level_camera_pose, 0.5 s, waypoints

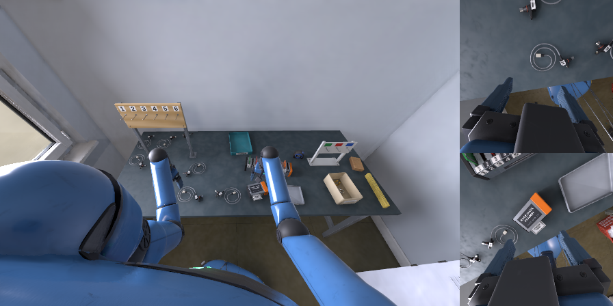R 177 736 444, 0 100 0, 93 0 -36, 94. L -311 736 433, 0 100 0, 93 0 -36, 94. Base. Camera 918, 0 75 66, 100 0 0
R544684361500600500593500464094 L422684358500600500593500464094 B500500500

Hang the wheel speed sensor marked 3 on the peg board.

R545684361500600500593500464094 L423684358500600500593500464094
